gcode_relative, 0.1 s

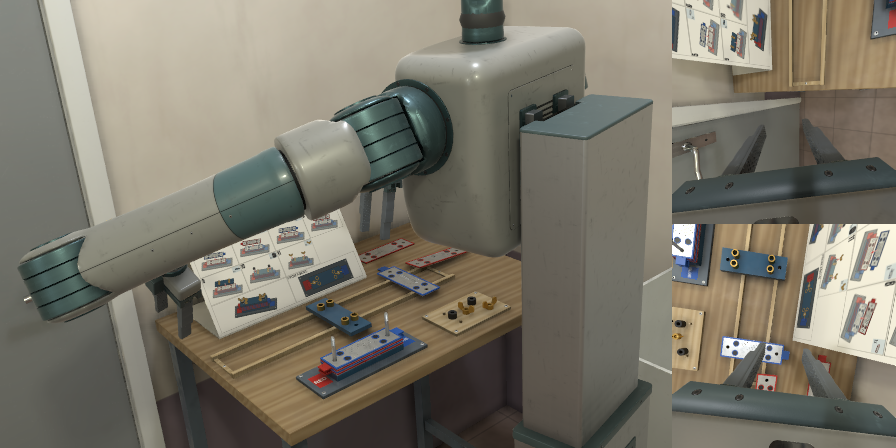R 586 -319 132, 3 19 -98, 98 -19 -1, 68. L 600 270 160, 44 -17 -88, -89 4 -45, 68. Base. Camera -593 990 864, 66 -66 -37, -73 -68 -9

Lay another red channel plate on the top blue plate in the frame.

T1 G91 G1 X13.4 Y-17.5 Z-0.2 A2.2 B-0.2 C0.0 S67.9
